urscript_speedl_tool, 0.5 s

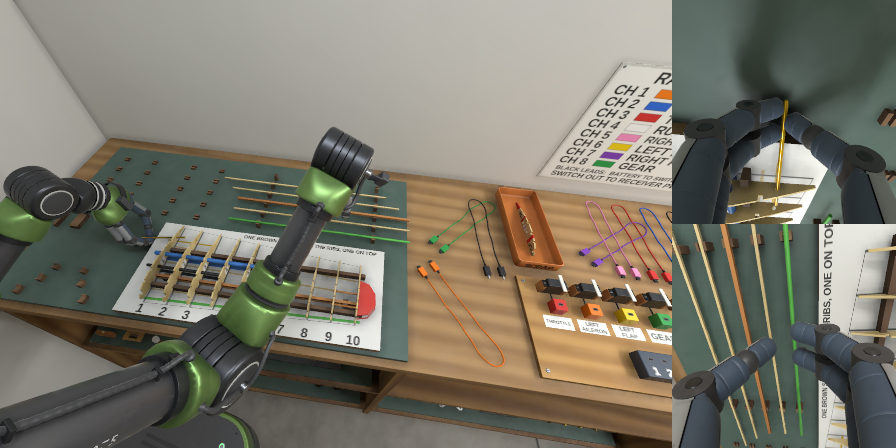R 34 506 453, 2 99 13, -14 13 -98, 11, tips 0 -15 145, 12 13 146, -12 14 147. L -441 618 433, 21 98 -2, 12 -1 99, 0, tips 0 9 145, 12 -8 147, -12 -8 147. Base. Camera 650, 3 79 62, 100 -4 0

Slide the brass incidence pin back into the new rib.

speedl(in_tool([0.000, 0.000, 0.000, 0.00, 0.00, 0.00]), a=5) # right
rq_move(232) # right
set_thumb([0.000, 0.000, 0.000]) # right
set_index([0.000, 0.000, 0.000]) # right
set_middle([0.000, 0.000, 0.000]) # right
speedl(in_tool([-0.009, 0.004, -0.022, 0.02, 0.28, 0.05]), a=5) # left
rq_move(255) # left
set_thumb([0.000, 0.000, 0.000]) # left
set_index([0.000, 0.000, 0.000]) # left
set_middle([0.000, 0.000, 0.000]) # left
set_base([0.000, 0.000, 0.000])
